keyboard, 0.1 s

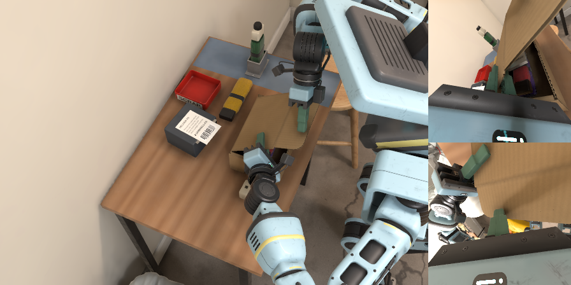R 158 979 672, -6 87 -49, 45 46 76, 0. L 59 1051 684, 7 24 97, 49 83 -24, 9. Base. Camera 1944, -6 84 54, 100 7 0

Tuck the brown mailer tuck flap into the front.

R> f12 i1 j3 L> x9
